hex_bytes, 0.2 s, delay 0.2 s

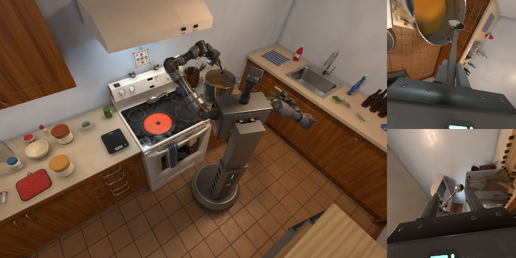R 836 1128 1434, -78 -32 54, -22 95 24, 60. L 266 853 1374, 61 70 37, 49 -70 52, 20. Base. Camera 2302, 6 78 63, 100 -7 0

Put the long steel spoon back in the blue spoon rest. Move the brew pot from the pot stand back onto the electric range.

8008008008008008007469187D380676B80A7DAFFF800800800
